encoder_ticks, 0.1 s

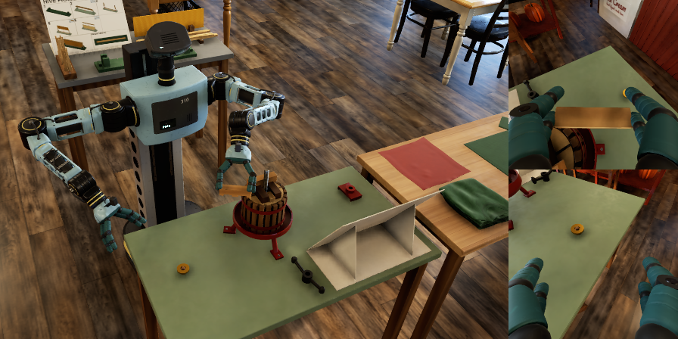R joints 90 104 -98 120 97 -34 75, 482 -379 867, 69 33 -65, 43 -90 0, 112, tips 19 -70 129, 19 70 129, -19 70 129, -19 -70 129. L joints 95 19 -74 81 -108 64 -64, 622 -49 1032, 58 -47 -67, -63 -78 0, 78, tips 19 48 133, 19 -45 134, -19 -58 132, -19 58 131. Torso joints 567. Base. Camera 1607 -719 2046, -63 47 -62, 57 82 5
3073,3231,929,3419,3155,1658,2900,112,19,-70,129,19,70,129,-19,70,129,-19,-70,129,3124,2264,1210,2973,817,2778,1320,78,19,48,133,19,-45,134,-19,-58,132,-19,58,131,567,0,0,2048

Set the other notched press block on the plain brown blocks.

3073,3231,930,3419,3154,1657,2901,112,19,-70,129,19,69,129,-19,70,128,-19,-70,129,3190,2278,1213,2939,793,2856,1410,77,19,49,133,19,-46,134,-19,-45,134,-19,45,134,567,0,0,2048
